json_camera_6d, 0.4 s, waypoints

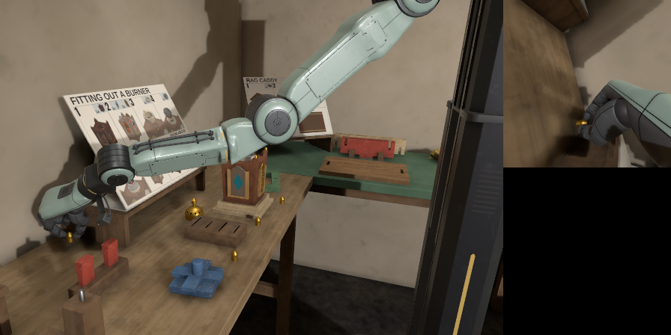R -440 157 876, -18 68 71, -98 -6 -19, 2, tips 19 40 148, 21 71 150, 8 53 88, -13 48 79. Base. Camera 455, 2 -95 -30
{"arm": {"position": [-0.440, 0.157, 0.876], "rotation": [0.088, 0.733, -0.675, -0.979, -0.061, -0.194], "gripper": 0.002, "thumb": [0.019, 0.040, 0.148], "index": [0.021, 0.071, 0.150], "middle": [0.008, 0.053, 0.088], "ring": [-0.013, 0.048, 0.079]}, "base": [0.000, 0.000, 0.000]}

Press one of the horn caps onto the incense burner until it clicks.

{"arm": {"position": [-0.409, 0.116, 0.843], "rotation": [0.088, 0.734, -0.674, -0.979, -0.060, -0.194], "gripper": 0.000, "thumb": [0.020, 0.054, 0.144], "index": [0.023, 0.057, 0.145], "middle": [0.008, 0.052, 0.082], "ring": [-0.013, 0.048, 0.073]}, "base": [0.000, 0.000, -0.001]}
